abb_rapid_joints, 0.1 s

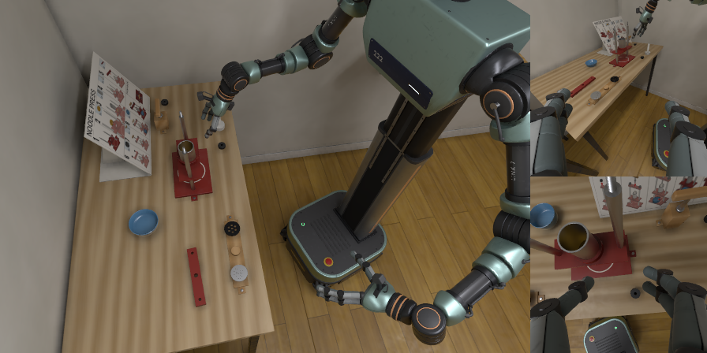R joints -1 21 99 12 -73 117, 516 -375 186, 43 -13 -89, -38 -92 -5, 68, tips 0 -43 145, 12 42 147, -12 42 146. L joints -6 43 82 111 -73 -13, 444 302 255, 29 -86 -41, -96 -27 -11, 126, tips 0 75 145, 12 -74 147, -12 -74 147. Torso joints 927. Base. Camera 793 426 1152, -31 -45 -84, -87 50 5
T_ROB_R: MoveAbsJ [-0.6,21.3,99.5,12.2,-72.9,117.1], vmax, fine, tool0;
T_ROB_R: g_MoveTo 67.8;
T_ROB_R: Set_thumb [0.0,-43.1,145.4];
T_ROB_R: Set_index [11.5,42.0,146.9];
T_ROB_R: Set_middle [-11.5,41.6,146.1];
T_ROB_L: MoveAbsJ [-6.4,42.6,82.5,111.4,-72.9,-12.9], vmax, fine, tool0;
T_ROB_L: g_MoveTo 126.1;
T_ROB_L: Set_thumb [0.0,75.1,145.4];
T_ROB_L: Set_index [11.5,-74.1,146.5];
T_ROB_L: Set_middle [-11.5,-74.1,146.5];
Set_torso [927.0];
Set_base [0.0,0.0,0.0];

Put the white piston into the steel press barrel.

T_ROB_R: MoveAbsJ [-0.4,29.4,94.7,23.6,-76.9,117.9], vmax, fine, tool0;
T_ROB_R: g_MoveTo 68.1;
T_ROB_R: Set_thumb [0.0,-43.3,145.4];
T_ROB_R: Set_index [11.5,41.9,147.0];
T_ROB_R: Set_middle [-11.5,41.9,146.1];
